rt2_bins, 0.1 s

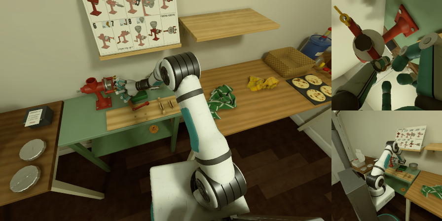R 681 380 142, 23 91 -35, -97 22 -7, 21, tips 0 -2 147, 26 -8 108, 16 22 108, -16 21 108, -25 -9 108. Base. Head -9 54. Camera 16 176 789, 58 -10 -81, -16 -99 0

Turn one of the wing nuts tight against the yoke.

0 123 128 129 128 128 128 223 128 128 128 128 128 128 128 128 128 128 128 128 128 128 128 128 128 128 128 128
